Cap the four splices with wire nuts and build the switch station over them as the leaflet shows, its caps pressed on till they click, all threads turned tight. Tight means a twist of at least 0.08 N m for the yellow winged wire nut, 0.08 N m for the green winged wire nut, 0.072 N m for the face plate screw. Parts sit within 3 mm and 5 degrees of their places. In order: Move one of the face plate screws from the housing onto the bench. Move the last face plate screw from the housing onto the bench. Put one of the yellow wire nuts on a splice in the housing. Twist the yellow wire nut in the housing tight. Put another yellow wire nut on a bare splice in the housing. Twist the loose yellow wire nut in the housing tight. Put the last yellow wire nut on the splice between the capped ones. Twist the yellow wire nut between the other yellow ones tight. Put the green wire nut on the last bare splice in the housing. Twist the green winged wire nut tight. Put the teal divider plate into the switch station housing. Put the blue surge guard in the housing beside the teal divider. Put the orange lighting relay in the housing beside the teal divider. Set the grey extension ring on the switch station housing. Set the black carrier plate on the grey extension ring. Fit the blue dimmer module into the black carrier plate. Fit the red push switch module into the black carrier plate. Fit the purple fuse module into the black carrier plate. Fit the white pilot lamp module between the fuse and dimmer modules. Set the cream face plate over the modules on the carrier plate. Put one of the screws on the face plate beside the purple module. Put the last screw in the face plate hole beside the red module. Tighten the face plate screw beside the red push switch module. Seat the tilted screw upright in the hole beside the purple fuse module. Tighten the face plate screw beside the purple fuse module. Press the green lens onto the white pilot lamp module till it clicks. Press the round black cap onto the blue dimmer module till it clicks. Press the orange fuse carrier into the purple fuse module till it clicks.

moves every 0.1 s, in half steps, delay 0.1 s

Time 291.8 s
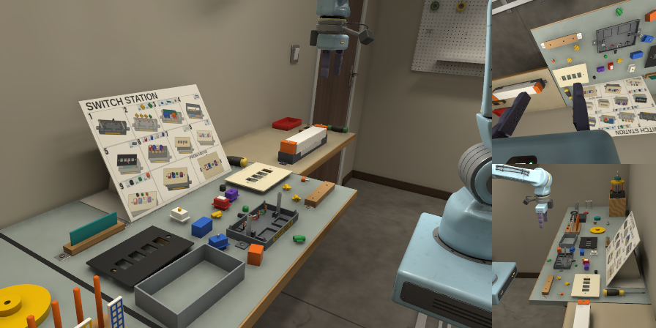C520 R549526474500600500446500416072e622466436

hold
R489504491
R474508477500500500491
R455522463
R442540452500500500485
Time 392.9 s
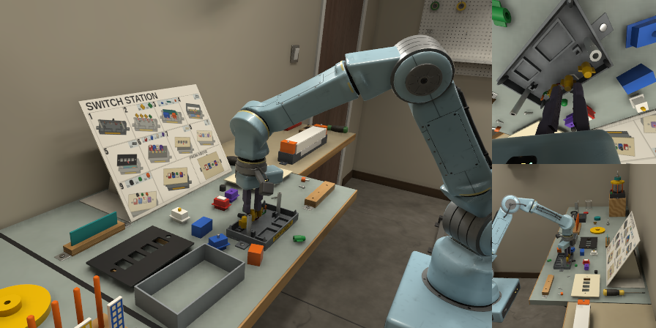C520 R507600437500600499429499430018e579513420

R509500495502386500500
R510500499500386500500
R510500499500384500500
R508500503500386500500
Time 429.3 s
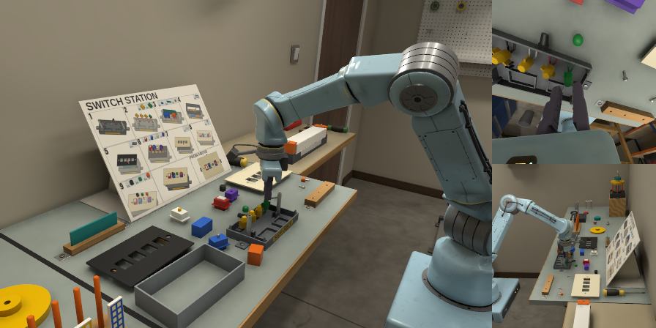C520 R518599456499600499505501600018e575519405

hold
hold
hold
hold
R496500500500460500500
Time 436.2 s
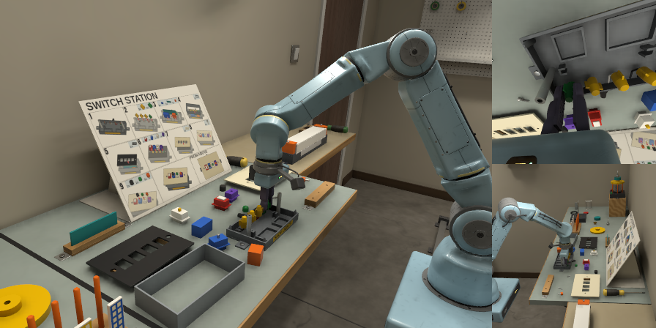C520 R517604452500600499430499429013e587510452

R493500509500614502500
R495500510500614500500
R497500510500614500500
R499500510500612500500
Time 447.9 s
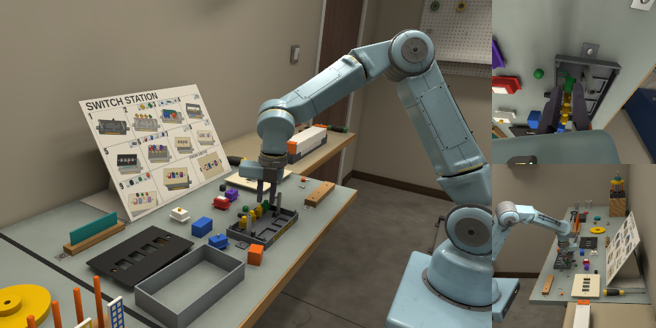C520 R520601453499600499600501501018e592512467

R497500508500394500500
R497500508500396500500
R495502508502396500500e498522538
R493504505502398500500
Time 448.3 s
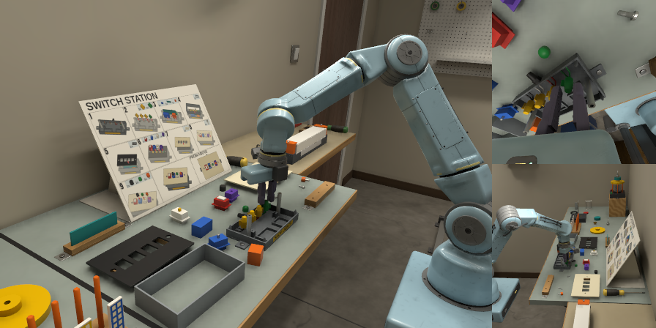C520 R519601455499600500569501573018e592516474

R494508503500408498500
R496514502500438498500
R498522500500474500494
R500516498
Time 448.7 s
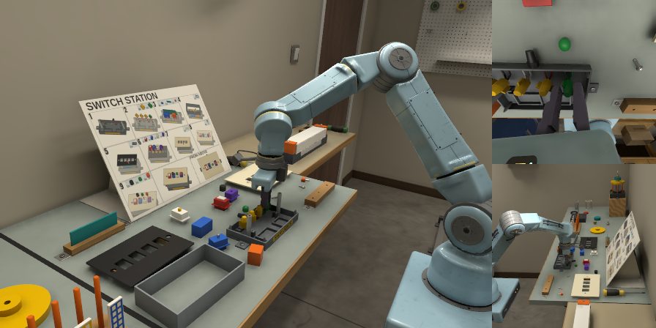C520 R518604455499600500529501596018e590520479

R498506496500504500500
R500504498500534500497
R502504498500570500500
R504504498500592500500
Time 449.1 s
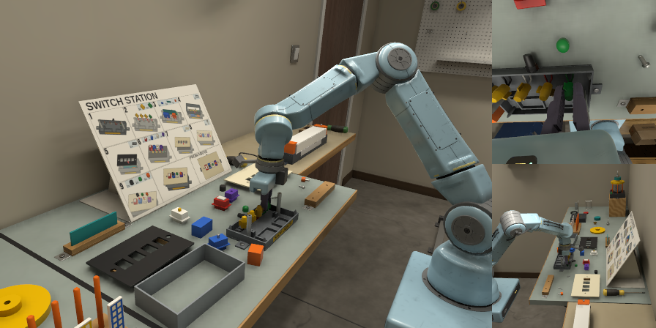C520 R519604455499600500552501586013e590518477

R504504496500602500500
R503504494500606500500
R503502494500608500500
R501502494500610502500
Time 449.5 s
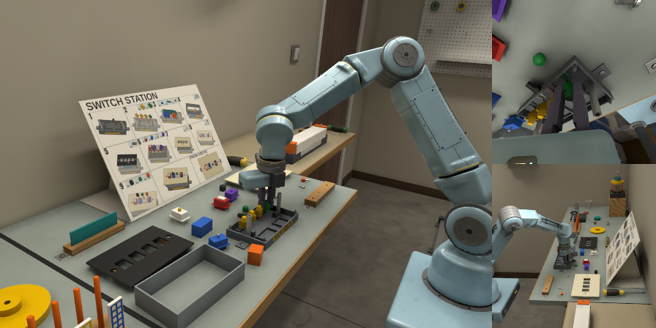C520 R519604454500600500596501527013e590515470

R499502494500612502500
R497502494498612500500e495490471
R495502493498612500500
R494502495500610500500
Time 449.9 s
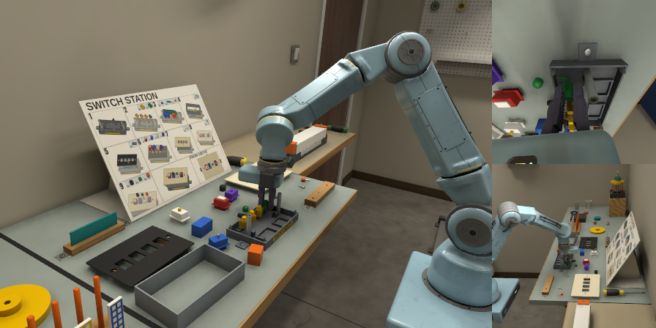C520 R519605452499600499585500447013e590512463

R492502495500612500500
R492502497500612500500
R490502499500612500500
R490502501500610500500
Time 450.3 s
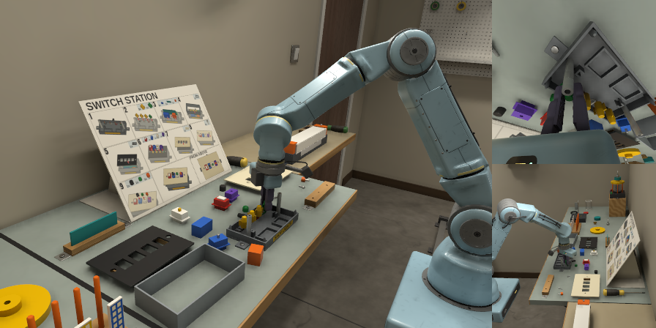C520 R518605452500600499519499402013e588510456

R490502501500612500500
R490502503500612502500
R491500505500614502500e494500479
R491500507500618500500
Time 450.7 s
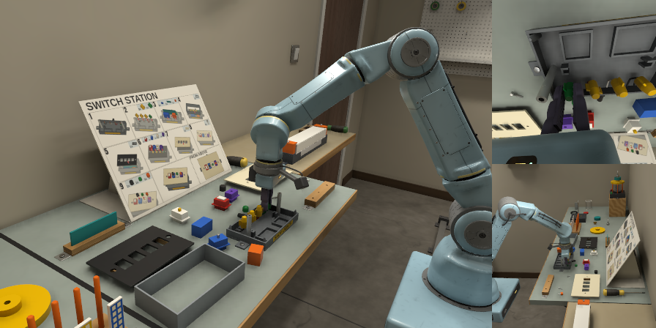C520 R517605452499600500439499420013e587510450

R493500507498616500500
R495500510500616500500
R497500510500616500500
R499500510500618502500
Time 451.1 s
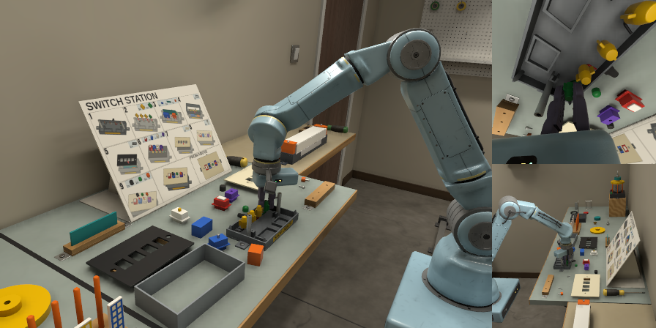C520 R516605453500600500400500495013e585510444

R501500510500616502500
R501500508498616500500
R503500508498618500500
R505500507500618500500
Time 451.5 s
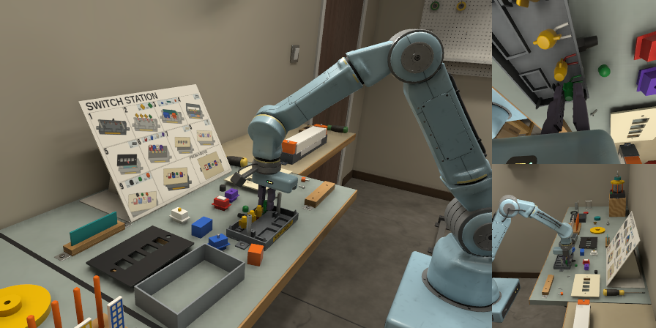C520 R517605454499600499432500573013e584510439

R506500505500616500500
R506500505500616500500
R506500503500608500500e498498478
R506500501500596500500
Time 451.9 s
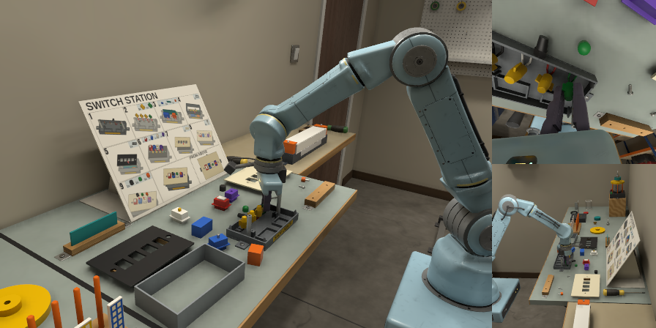C520 R518605455500600500509500600014e583510433

R504500500500560502500
R500500500500524502500
R500500500500506500505
hold
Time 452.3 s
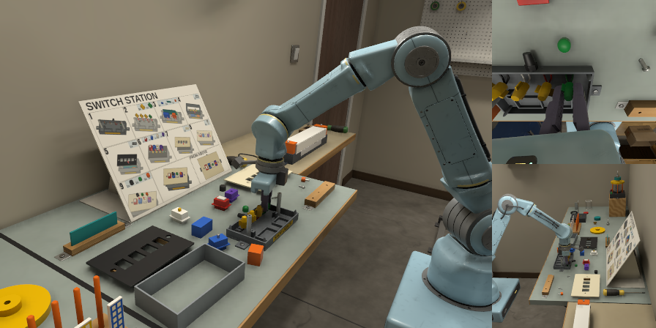C520 R518605455499600500533500594015e583509431

hold
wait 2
R500498502500504500510
R500498502500502500506
R500490502500498500500
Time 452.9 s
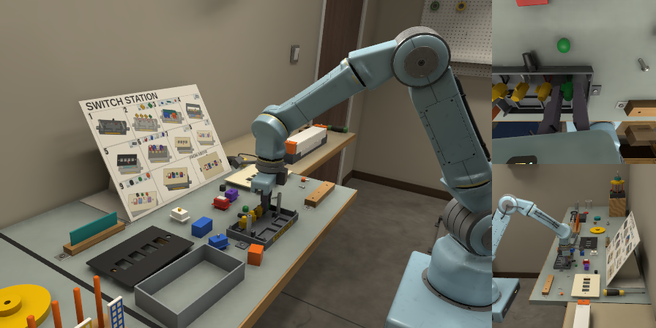C520 R518605455499600500534500594021e583509431

R500482500500492500500
R500476502500488500500
R496472502498486502500
R478474496496486504500
